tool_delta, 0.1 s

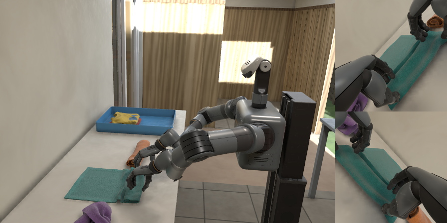R -103 746 1363, -20 98 2, -96 -19 -20, 35, tips 17 21 124, 26 72 125, 6 73 125, -15 73 121. L -112 746 1190, -19 98 1, 92 18 -34, 34, tips 17 -22 123, 26 -72 125, 6 -73 124, -15 -73 121. Base. Camera 1605, 1 30 95, 100 -3 0

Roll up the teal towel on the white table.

R502494500495498500499t500500500i500500500m500500500r500500500 L502506500505499500501t500501500i500501500r500500500 B500500500
